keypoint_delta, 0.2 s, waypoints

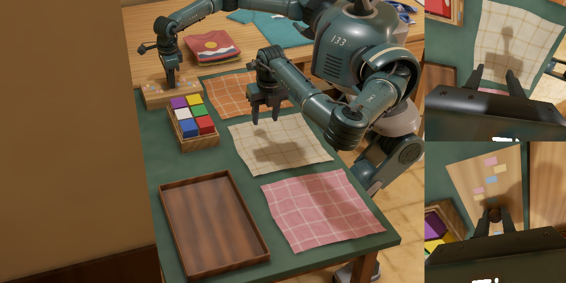R -173 1004 1552, 0 100 1, -29 -1 96, 25. L 124 933 1241, -3 100 8, 96 1 29, 49. Base. Camera 1062, -2 63 77, 100 3 0

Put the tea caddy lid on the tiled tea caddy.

R500488501498500504502500492 L500500500 B500500500
